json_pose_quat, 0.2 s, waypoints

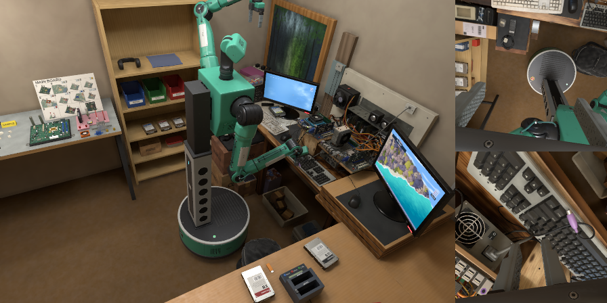R 517 -277 897, 69 7 -72, -64 52 -57, 24. L 391 315 1586, 0 0 -100, 0 -100 0, 110. Base. Camera -584 -1286 2068, 36 68 -64, 90 -43 5
{"right": {"position": [0.517, -0.277, 0.897], "rotation": [0.338, -0.466, 0.802, -0.156], "gripper": 0.024}, "left": {"position": [0.391, 0.315, 1.586], "rotation": [0.001, 1.000, 0.001, -0.001], "gripper": 0.110}, "base": [0.000, 0.000, 0.000]}

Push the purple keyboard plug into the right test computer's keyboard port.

{"right": {"position": [0.516, -0.260, 0.882], "rotation": [0.269, -0.499, 0.802, -0.190]}}
